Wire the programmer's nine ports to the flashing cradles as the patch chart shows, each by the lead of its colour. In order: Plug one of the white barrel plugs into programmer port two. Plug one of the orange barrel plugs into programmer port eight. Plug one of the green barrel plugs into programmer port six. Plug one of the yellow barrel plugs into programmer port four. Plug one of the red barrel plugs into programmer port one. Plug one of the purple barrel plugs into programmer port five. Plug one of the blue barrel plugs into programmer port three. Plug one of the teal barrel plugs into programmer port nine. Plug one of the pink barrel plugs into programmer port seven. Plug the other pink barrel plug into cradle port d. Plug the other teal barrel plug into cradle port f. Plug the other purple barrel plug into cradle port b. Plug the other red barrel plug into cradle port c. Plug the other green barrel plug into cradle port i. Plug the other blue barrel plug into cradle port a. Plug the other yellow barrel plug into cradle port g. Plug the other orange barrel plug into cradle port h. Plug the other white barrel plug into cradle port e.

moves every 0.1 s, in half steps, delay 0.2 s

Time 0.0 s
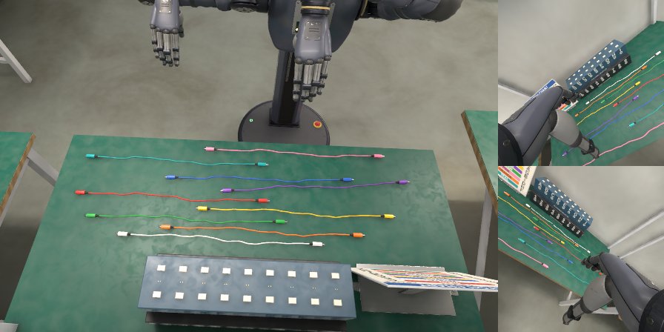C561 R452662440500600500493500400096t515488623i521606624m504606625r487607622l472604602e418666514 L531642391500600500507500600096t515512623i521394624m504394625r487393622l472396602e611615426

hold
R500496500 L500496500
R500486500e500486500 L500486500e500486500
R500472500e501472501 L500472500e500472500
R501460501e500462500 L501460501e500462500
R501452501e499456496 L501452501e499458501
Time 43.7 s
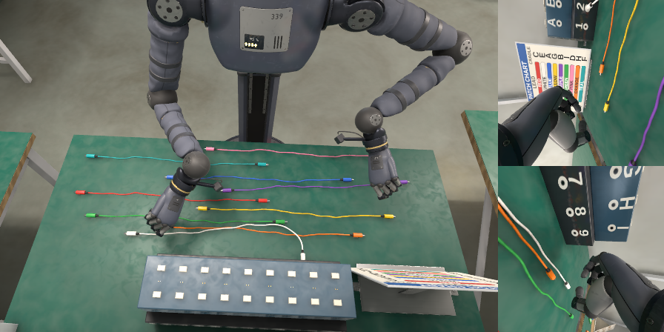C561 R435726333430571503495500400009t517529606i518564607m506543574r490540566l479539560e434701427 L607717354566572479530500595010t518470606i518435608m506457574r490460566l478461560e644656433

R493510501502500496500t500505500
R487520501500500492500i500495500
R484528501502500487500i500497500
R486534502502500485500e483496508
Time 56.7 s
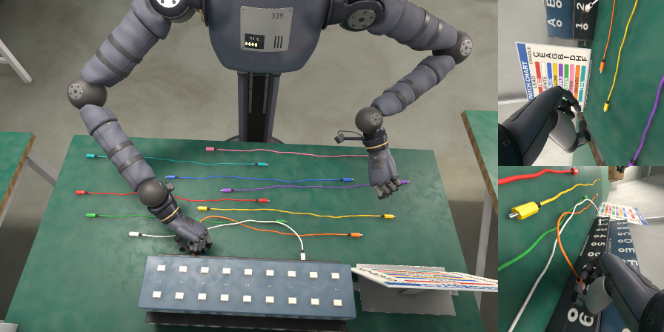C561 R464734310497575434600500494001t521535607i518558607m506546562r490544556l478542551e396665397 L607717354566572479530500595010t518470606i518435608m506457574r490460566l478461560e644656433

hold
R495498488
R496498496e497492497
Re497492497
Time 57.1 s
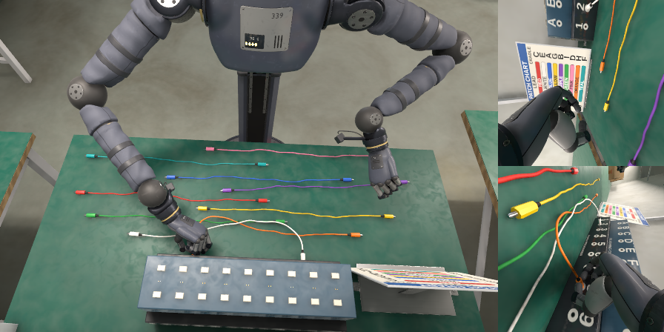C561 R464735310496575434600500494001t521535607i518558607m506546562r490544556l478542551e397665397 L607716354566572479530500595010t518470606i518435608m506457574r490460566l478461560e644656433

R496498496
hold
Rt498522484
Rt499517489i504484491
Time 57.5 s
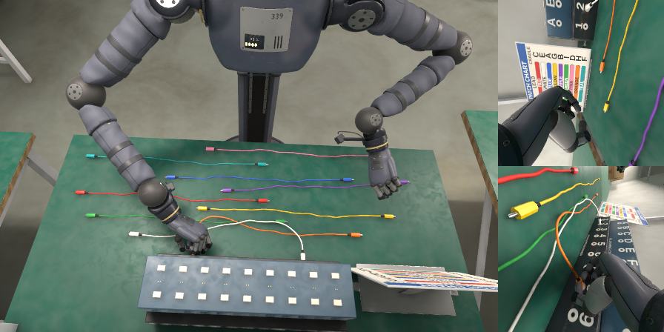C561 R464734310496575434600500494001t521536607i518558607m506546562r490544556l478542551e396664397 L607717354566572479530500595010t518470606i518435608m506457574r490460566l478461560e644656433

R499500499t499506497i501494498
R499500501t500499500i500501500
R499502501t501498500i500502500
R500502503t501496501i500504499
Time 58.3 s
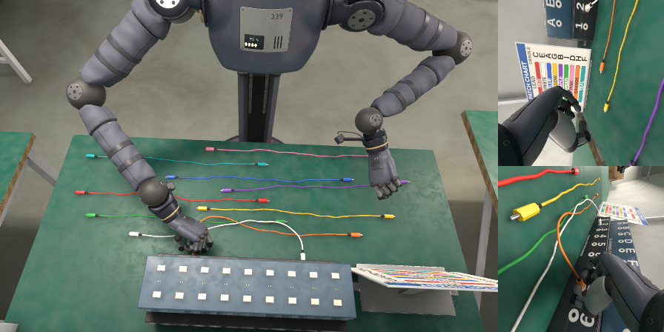C561 R464735310496574433600500494008t521531608i518563608m506545563r490544556l478542551e396664398 L607717354566572479530500595010t518470606i518435608m506457574r490460566l478461560e644656433

R498474518m500500506r500499503l501498503
R495466527m500499505r501497504l501498503
R488462541500506500500m500500502r500498504l501499503
R477460551500516500500m500500502r500499503 L497500500
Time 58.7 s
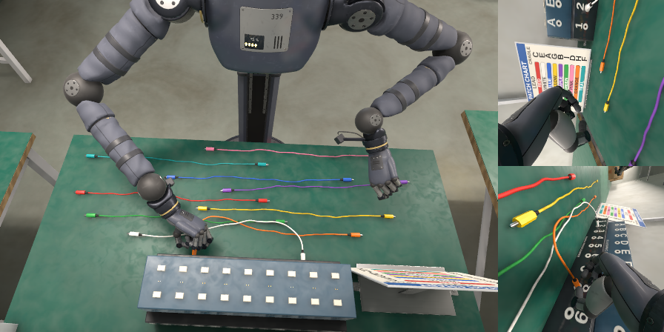C561 R463731313496575433600500494010t518529607i518565608m506544571r490541561l478539556e394664400 L607717354566572479530500595010t518470606i518435608m506457574r490460566l478461560e644656433

R464468558500526500500m500500502r500500502l500500501 L482502498
R451478556500534500500r500500502l500500501 L462502494500498500500
R445488550499536501500l500500501 L442504488500494500500
R446492544499536501500 L428508484500492500500
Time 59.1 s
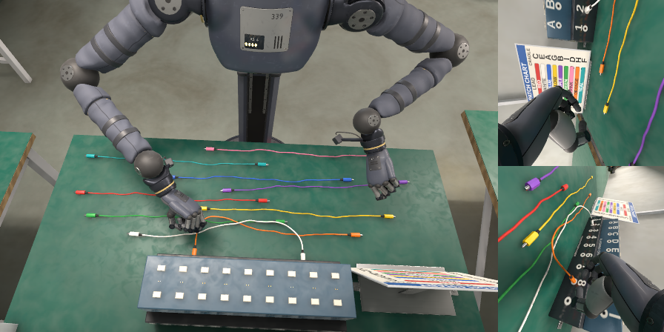C561 R457723324487575435598500480010t518529607i518565608m506544574r490540565l479538558e388664413 L605717353566572479530500595010t518470606i518435608m506457574r490460566l478461560e643658433

R444494540500536503500 L416508479501492499500
R446496536500538503500 L407508479501492499500
R448498535499538501500 L405508479500490500500
R449498536499536501500 L405508479500490500500e402570452
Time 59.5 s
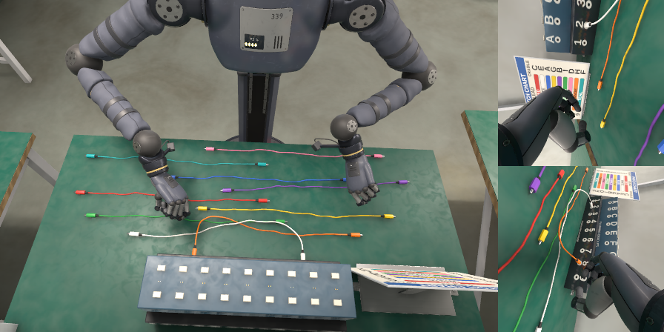C561 R444721334469574440589501455010t518529607i518565608m506544574r490540566l478539559e386666429 L589718350567572483524499597010t518470606i518435608m506457574r490460566l478461560e630677429

R448498535499536501500 L405508479500490500500e400558450
R449498533499536501500 L405508479500490500500e399548455
R449498533500536503500 L405510479500490500500e397538456
R448496535500536503500 L405510479499490501500e397528459
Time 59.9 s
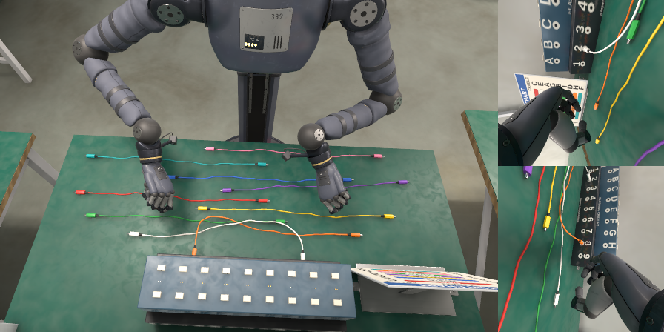C561 R432721342454573450574500432010t518529607i518565608m506544574r490540566l478539559e387668441 L568720345569572489517499599010t518470606i518435608m506457574r490460566l478461560e609693419

R446496536500536503500 L405512479499490501500e398520463
R447494537499536501500 L407514479500490500500e401510466
R444494540499536501500 L416514482500492500500e413504471
R444492543501536501500 L428514484500494500500
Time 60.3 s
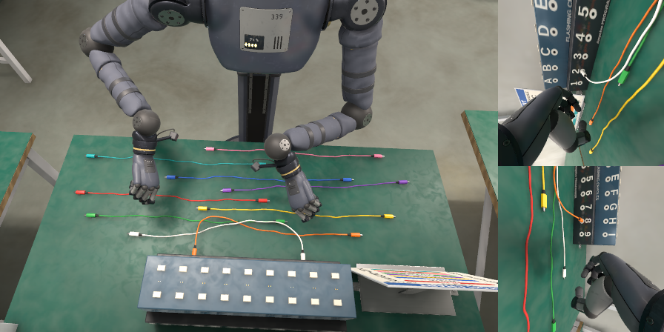C561 R420719350442573464553500415010t518529607i518565608m506544574r490540566l478539559e389669451 L548723340569572494509500600010t518470606i518435608m506457574r490460566l478461560e587700410

R447492540501534501500 L447512489
R453492538500528503500 L464508493499498501500
R463492531500522503500 L483506496
R473492524500514500500 L496502498
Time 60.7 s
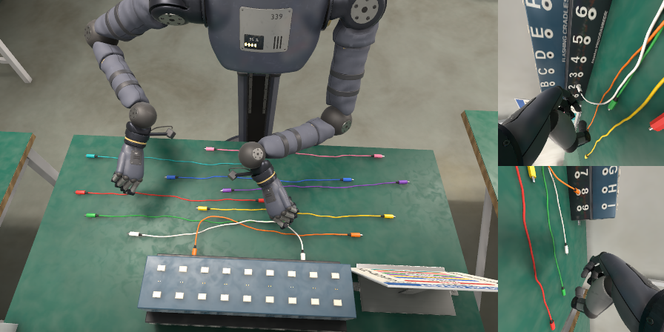C561 R408718359434573479530500405010t518529607i518565608m506544574r490540566l478539559e391669459 L534725337570571497505499600010t518470606i518435608m506457574r490460566l478461560e570700404

R485496514500508500500 L500500500
hold
hold
hold
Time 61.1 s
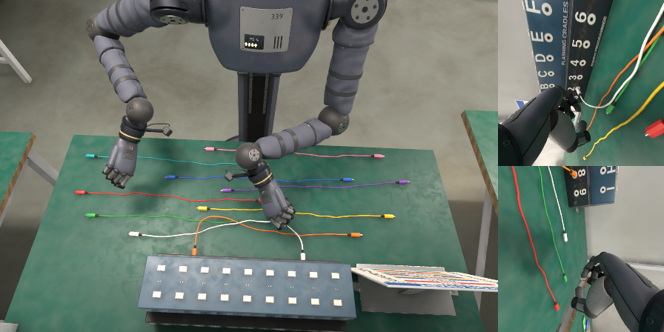C561 R403717363433572485521500402010t518529607i518565608m506544574r490540566l478539559e392667464 L532726337569572497504500600010t518470606i518435608m506457574r490460566l478461560e568700404

L507510499501500504500t500496500i501504500
L516522499502500509500t500495500i501505500
L518528499505500512500i500505500
L516534499505498514500i500503500
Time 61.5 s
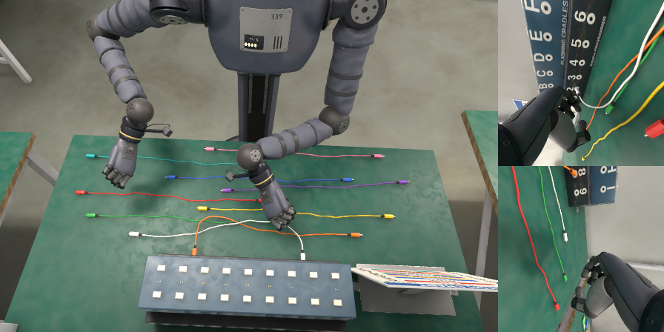C561 R403717363432572486521500402010t518529607i518565608m506544574r490540566l478539559e392667464 L533727337568573497504500600007t518469606i518437608m506457574r490460566l478461560e569700404

L513548499505498517500
L510560499506500519500t500502499i500502499
L507550499504500513500t500498498i501505498m500500499r500500498l501499499
L503532500t500501499i500502499m500500501r499500500l501500500
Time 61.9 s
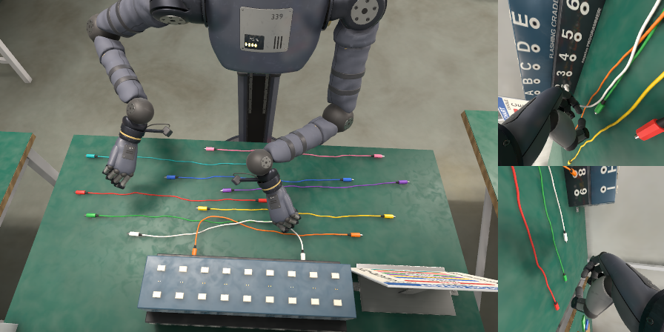C561 R403717363432572486521500402010t518529607i518565608m506544574r490540566l478539559e392667464 L536737337559580501504496600002t518465606i518441608m507457574r490460566l478461560e572701408

L501520501t500496498i500504498m500500499r500500499l500500499
L500512500t500500501i500497501m500500501r500500501l500500501
L500506500
Li500496502
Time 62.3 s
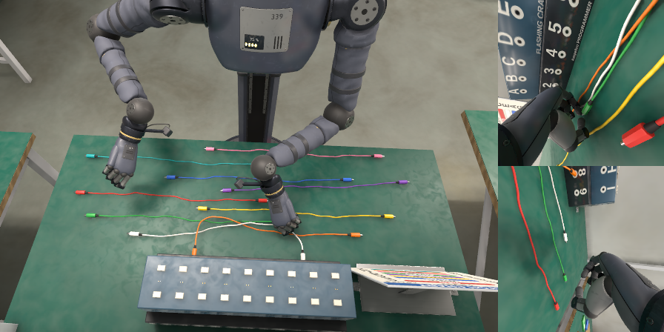C561 R403717363432572486521500402010t518529607i518565608m506544574r490540566l478539559e392667464 L536743337556583502504495600000t518464605i519444606m507457573r490460565l479461559e574702410

Li499497502
hold
hold
hold
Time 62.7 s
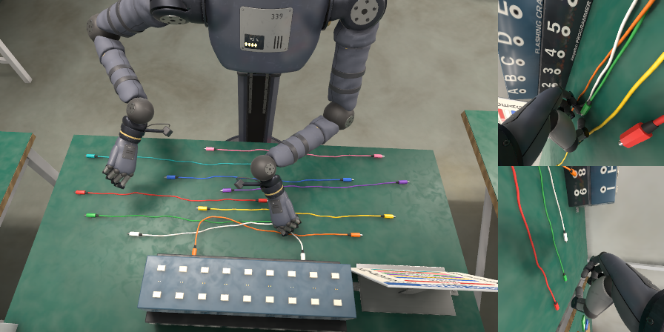C561 R403717363432572485521500402010t518529607i518565608m506544574r490540566l478539559e392667464 L536744337556583502504495600001t518465606i518441608m507457574r490460566l479461560e574702410

Lt500504500i499494500
Lt500507501i499490500
Li499490500
Lt500503500i499493500
hold
L499500499
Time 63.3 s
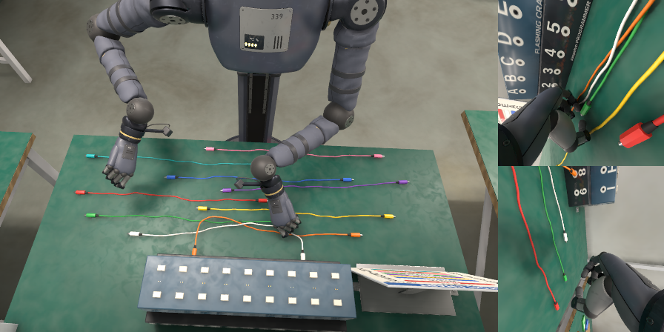C561 R403717363432572486521500402010t518529607i518565608m506544574r490540566l478539559e392667464 L536744337556583502504495600011t518471607i517433608m507457574r490460566l479461560e574702410

L497500500i499500500
L493500501500500497500i500501500
L490500501i500502500
L487500501500500494500i500502500
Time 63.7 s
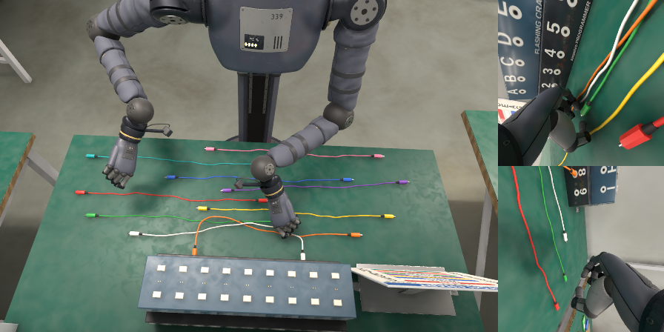C561 R403717363432572486521500402010t518529607i518565608m506544574r490540566l478539559e392667464 L536744337556583502504495600013t518471606i517431608m507457574r490460566l479461560e573702410

L484500501500502492500i500502500
L474500502499502484500i500502500
L467500503498502480500i500503500
L472500502499500484500
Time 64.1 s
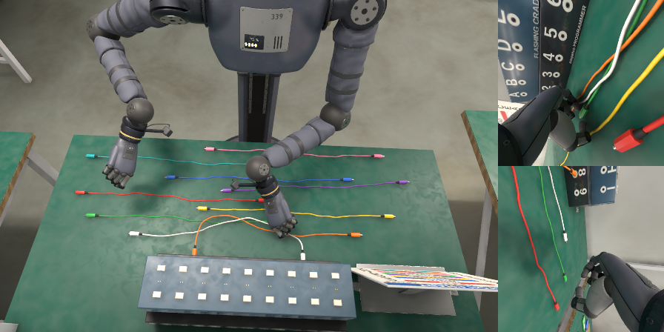C561 R403717363432572486521500402010t518529607i518565608m506544574r490540566l478539559e392667464 L534744337560580501504495600012t518471606i517433608m507457574r490460566l479461560e570702409

L482500501500500492500
L490502501500500494500
L493502501i500502499
L497504503
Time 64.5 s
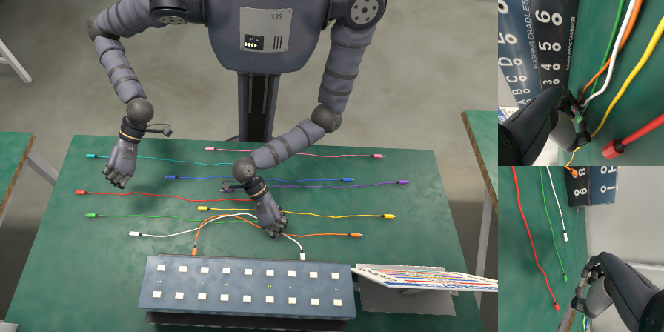C561 R403717363432572486521500402010t518529607i518565608m506544574r490540566l478539559e392667464 L529743337568573501504495600011t518471606i517434608m507457574r490460566l479461560e563701406

L499506501e503498494
L499506501501502499500
hold
hold
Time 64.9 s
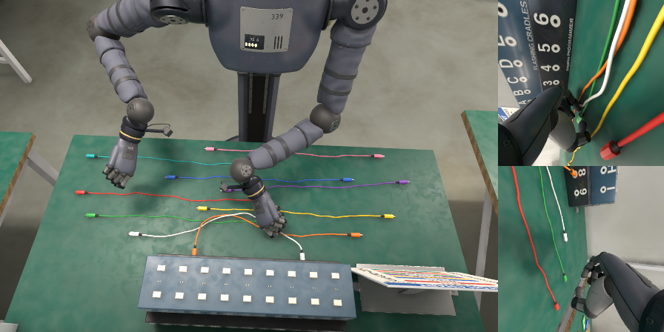C561 R403717363432572485521500402010t518529607i518565608m506544574r490540566l478539559e392667464 L528744337569572501503496600011t518471606i517434608m507457574r490460566l479461560e562700406

Lt500495500i501505500
hold
Li501505500
Li501506499
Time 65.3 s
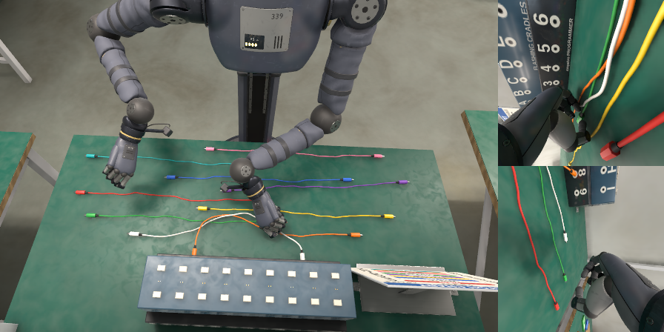C561 R403717363432572485521500402010t518529607i518565608m506544574r490540566l478539559e392667464 L528743337570572500504496600008t518469606i517435608m507457574r490460566l479461560e562700405

Li501506499
Lt500501500i500502499
Lt500497498i501507496m500500499r500500499l500500499
Lt501489494i503515492m500500497r500500497l500500497
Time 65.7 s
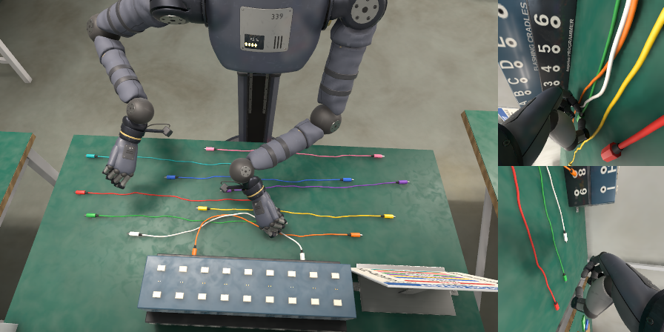C561 R403717363432572486521500402010t518529607i518565608m506544574r490540566l478539559e392667464 L528743337570572500504496600004t518466606i517437609m507457574r490460566l479461560e562700405

Lt503482489i505521487l501500497
Lt503482489i505521487m500500497r500500497
L501510504m500500497r500500497l501499498
L501514504m500500497l500500498
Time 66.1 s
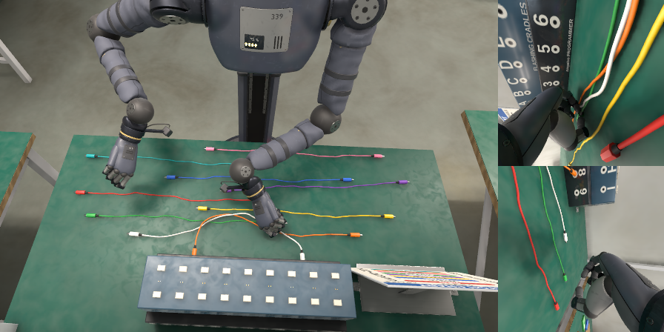C561 R403717363432572486521500402010t518529607i518565608m506544574r490540566l478539559e392667464 L528744337570572500504496600001t518464604i518439607m507457571r490460563l479461557e562700405

L501518504m500500497r500500497l500500498
Lt503482488i505522486m500500497r500500497l500500498
L501518504
Lt503482489m500500497r500499497l500499498
